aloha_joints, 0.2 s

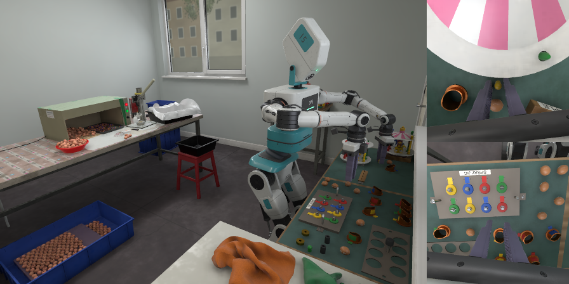R joints 102 51 -103 108 -84 85 -119, 440 -231 912, 0 0 -100, 8 100 0, 26. L joints 76 66 -94 95 -97 74 -115, 447 389 776, 0 0 -100, -57 82 0, 26. Torso joints 332. Base. Camera 705 -1366 1448, -65 69 -33, 74 67 -4
[1.331, 1.155, -1.645, 1.661, -1.698, 1.290, -2.009, 0.20, 1.783, 0.885, -1.789, 1.889, -1.460, 1.478, -2.078, 0.20, 0.332, 0.000, 0.000, 0.000]

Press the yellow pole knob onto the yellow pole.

[1.331, 1.155, -1.645, 1.661, -1.698, 1.291, -2.009, 0.00, 1.783, 0.885, -1.789, 1.889, -1.460, 1.478, -2.078, 0.20, 0.332, 0.000, 0.000, 0.000]
